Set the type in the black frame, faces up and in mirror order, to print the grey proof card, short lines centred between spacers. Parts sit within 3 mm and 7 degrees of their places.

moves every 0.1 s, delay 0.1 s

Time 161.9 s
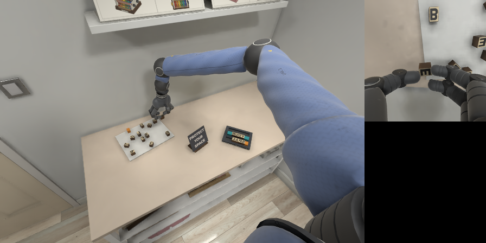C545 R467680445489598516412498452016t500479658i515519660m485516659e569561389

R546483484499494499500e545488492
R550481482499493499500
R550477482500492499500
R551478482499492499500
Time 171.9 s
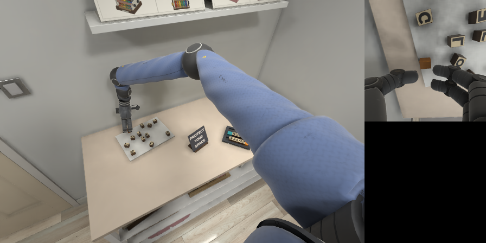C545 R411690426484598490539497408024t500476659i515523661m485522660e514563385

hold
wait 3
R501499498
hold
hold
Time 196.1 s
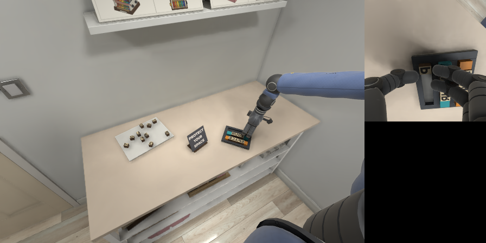C545 R599694421489599504447498416024t500476659i515523661m485521660e661557337

R494478499500501500500m500501500
R487473500500503500500
R475474502500506500500
R463478504500509501500
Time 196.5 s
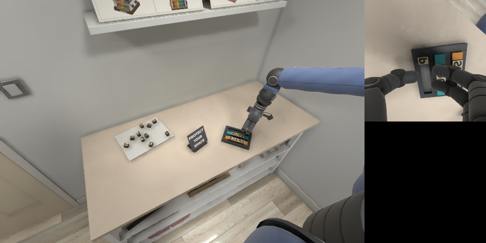C545 R596685421489599505444498417024t500476659i515523661m485522660e662555335

R453481505500511501500e483494521
R446480505500513500500e478492527
R443478506501514500500
R443477506501514501500
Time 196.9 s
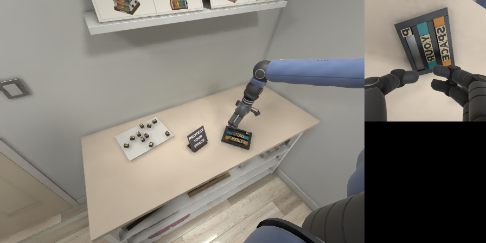C545 R575677424489599507430498428024t500476659i515523661m485522660e656553343

R443474505500514501500
R443470505500514501500
R443470506501514501500e466488529
R443474506501514500500
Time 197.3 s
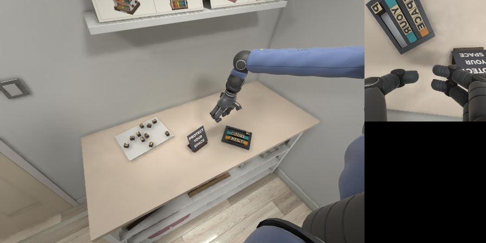C545 R552666427490599510417497444024t500476659i515523661m485523660e645550355

R442479506501514500500
R443487505500514501500
R444496506501514501500e457501528
R444505506501514501500e453504528
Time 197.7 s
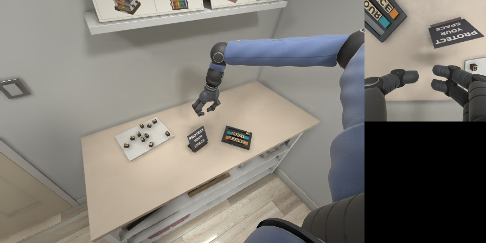C545 R528660430492599512407497463024t500476659i515523661m485523660e629547367

R443514506501514500500e448507528
R443521506501514500500
R442525505502514501500
R443526505502514501500
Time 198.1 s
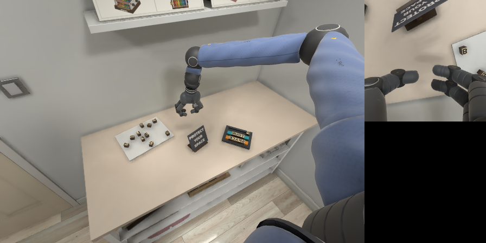C545 R505666433495599515401498483024t500476659i515523661m485523660e607548379

R444526505501514500500e443521518
R444524506502514500500e438520516
R443520506502514500500e440519512
R443518505502514501500e440520509
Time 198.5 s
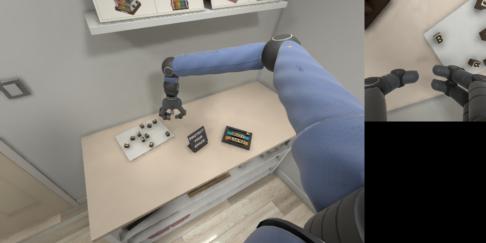C545 R481679436499599517400498504024t500476659i515523661m485523660e582557387

R443513506502514501500e439518506
R445512505502514500500e438516503
R451510505502512500500e441514501
R459511504501510500500
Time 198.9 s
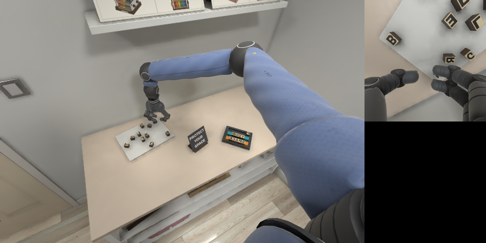C545 R458685439502598518403498525024t500476659i515523661m485523660e556563390

R470509503501507500500
R479508501501505500500
R489506500
R494504500501501500500
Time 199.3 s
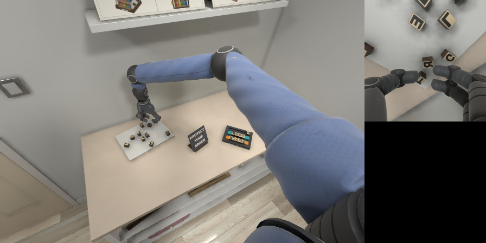C545 R446688440504598518406498534024t500476659i515523661m485523660e539567389

hold
hold
hold
hold
hold
